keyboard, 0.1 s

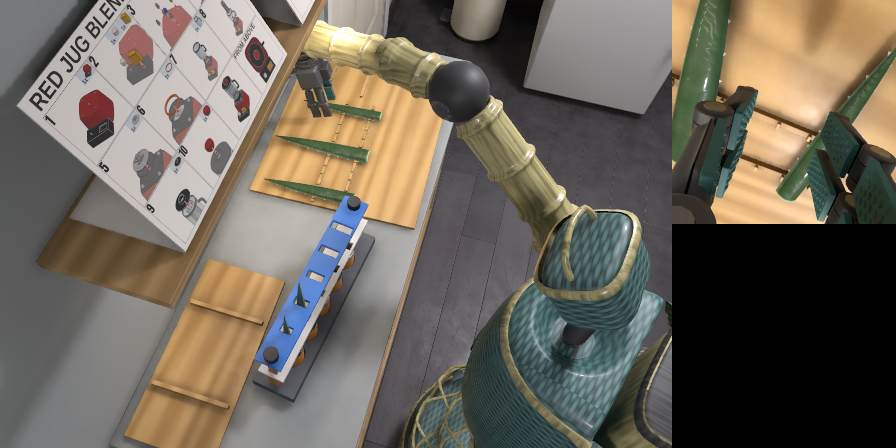R -40 1267 1144, 24 97 -7, 15 3 99, 49. Base. Camera 2223, 0 86 52, 100 0 0

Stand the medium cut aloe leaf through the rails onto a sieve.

> d5 f6 w14 e2 l2
